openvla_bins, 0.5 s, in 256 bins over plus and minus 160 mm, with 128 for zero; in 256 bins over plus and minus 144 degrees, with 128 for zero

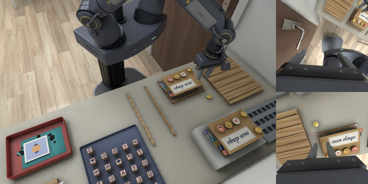R 283 -70 780, -1 59 81, -96 21 -17, 31. L 300 -526 775, -1 59 81, -70 57 -43, 110. Base. Camera 668, 1 -59 -81

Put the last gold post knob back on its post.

152 159 110 128 102 92 71 128 128 128 128 128 128 255 128 128 128
